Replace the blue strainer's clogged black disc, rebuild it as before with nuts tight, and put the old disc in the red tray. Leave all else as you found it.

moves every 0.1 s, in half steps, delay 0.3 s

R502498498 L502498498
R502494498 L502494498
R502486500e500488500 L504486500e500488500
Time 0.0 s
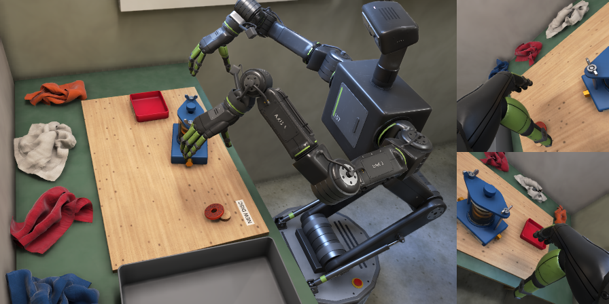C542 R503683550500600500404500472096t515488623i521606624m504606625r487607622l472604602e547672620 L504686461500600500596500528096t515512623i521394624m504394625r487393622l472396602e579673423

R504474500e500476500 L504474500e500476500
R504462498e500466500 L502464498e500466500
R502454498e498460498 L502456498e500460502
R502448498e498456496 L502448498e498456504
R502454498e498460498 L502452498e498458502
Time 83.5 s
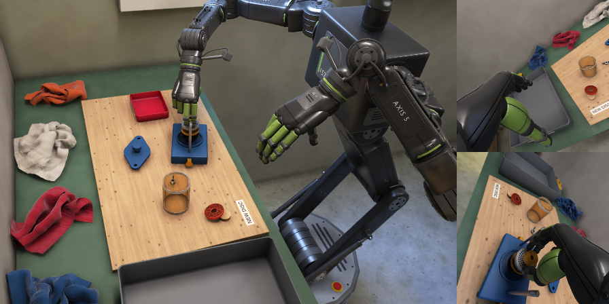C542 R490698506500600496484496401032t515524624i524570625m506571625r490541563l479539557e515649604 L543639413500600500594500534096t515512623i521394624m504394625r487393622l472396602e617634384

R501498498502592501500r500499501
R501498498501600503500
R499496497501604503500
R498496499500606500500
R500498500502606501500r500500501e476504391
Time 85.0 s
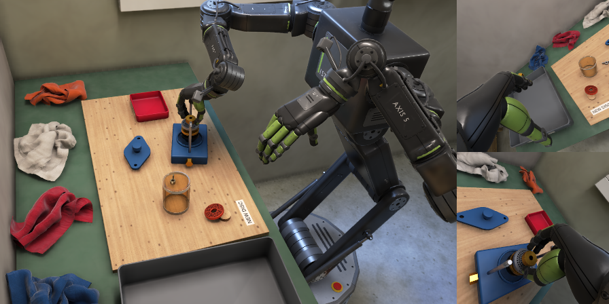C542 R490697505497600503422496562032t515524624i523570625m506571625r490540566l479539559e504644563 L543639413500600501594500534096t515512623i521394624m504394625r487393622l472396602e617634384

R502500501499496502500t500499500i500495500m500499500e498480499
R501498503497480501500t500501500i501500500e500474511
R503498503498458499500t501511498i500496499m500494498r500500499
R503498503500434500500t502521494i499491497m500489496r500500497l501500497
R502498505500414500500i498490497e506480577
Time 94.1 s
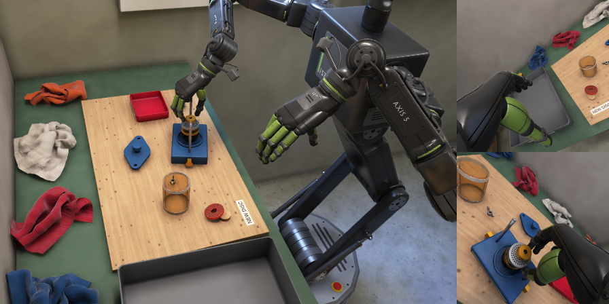C542 R489697511500600499412499453033t515523625i524573626m506570626r490540566l478539559e512633599 L543639413500600501594500534096t515512623i521394624m504394625r487393622l472396602e618634384

R518500457i500491499m500497499
R480500478i500498500m500493498
R455498507500500500500i500501500
R457498536i500502500m500499500
R479498546m500501500
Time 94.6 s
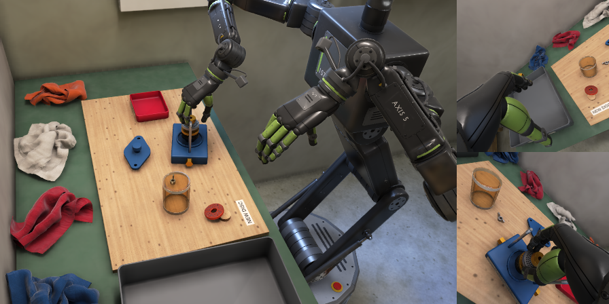C542 R494697501500600499412499453032t515523625i524568625m506571626r490540566l478539559e508633588 L543639412500600501594500534096t515512623i521394624m504394625r487393622l472396602e618633384

R502498530t498506499
R519498507t499506499
R523498489t500502499
R518498485
Rt500499500
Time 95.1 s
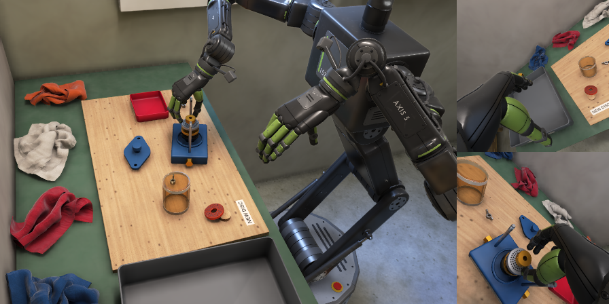C542 R488697508500600499412499453032t515523625i524570625m506570625r490540566l478539559e510633595 L543639413500600500594500533096t515512623i521394624m504394625r487393622l472396602e618633384

hold
R501498503
hold
R499498502499500502500t500504500i500495500m500495500
R499496502498500506500
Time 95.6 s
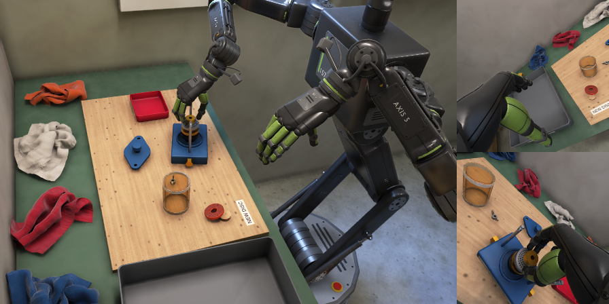C542 R491697505499600499412499453032t515524624i524570625m506571625r490540566l478539559e509634593 L543639412500600501594500534096t515512623i521394624m504394625r487393622l472396602e618633384

R501496503495500507500t500504500i500495500
R501498503499498504500t500499500i500495500m501500500
Rt501502500i500499500m500499500
Rt501509498i499497499m500495499r500500499l500500499
R501498503498490499500t502516496i499494498m499492497r500500497l501500497
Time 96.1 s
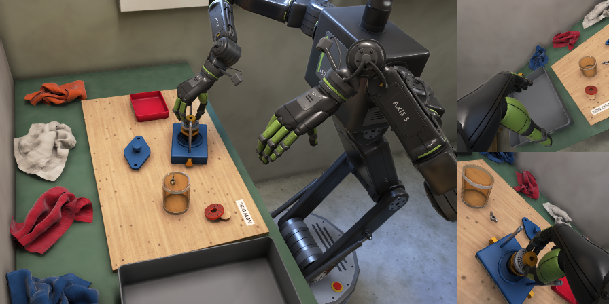C542 R490697505496600498412495453026t515526624i524566626m506567625r490540566l478539559e509634593 L543639413500600501594500534096t515512623i521394624m504394625r487393622l472396602e618633384

R501498503498470499500t502517495i499492497m499492497e511490523
R501498504500452500500t501517496i499491498m500491497r500500497l501501497
R502498505500438500500r500500497l501501498e516482531
R502500505500430500500l500500498
R501500504500432500500t501516495r500500497l500500498
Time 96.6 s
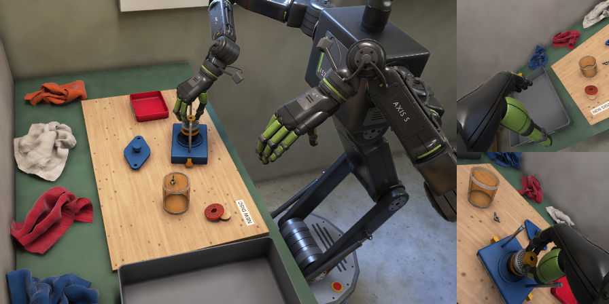C542 R490697505497600497421496439022t515528624i524564625m506566625r490540563l479539557e511633598 L543639413500600501594500534096t515512623i521394624m504394625r487393622l472396602e617634384

R501500504498438499500
R501500504498442499500r500501497l500501498
R499498502500440500500e496534501
R499498502500436500500e491564495
R501498503498432499500r499501498l500501499e489576483 Le500500500
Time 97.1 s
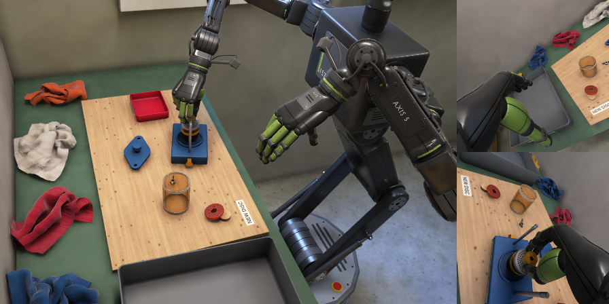C542 R490697505498600496464496407022t515528624i524564626m507566626r490540559l479540554e514630602 L543639413500600500594500534096t515512623i521394624m504394625r487393622l472396602e617634384

R499498502500424500500
R499498502500414500500
R499498502500404500500i498491497r500502499l500501499
R499498502500400500500
R499498502500408500500
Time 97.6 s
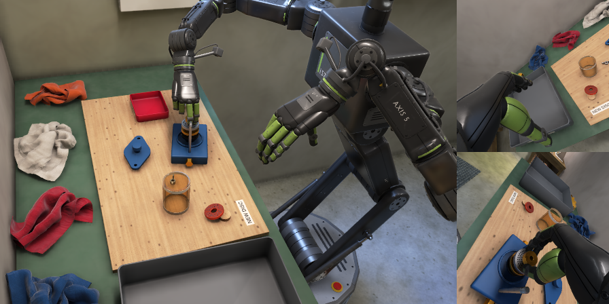C542 R490697506501600496533496406022t515528624i524564626m507566626r490542556l478541552e510645594 L543639413500600500594500534096t515512623i521394624m504394625r487393622l472396602e618633384

R499498502500420500500e487496414
R499496502502444501500
R499496502502474501500
R499498502501492503500
hold
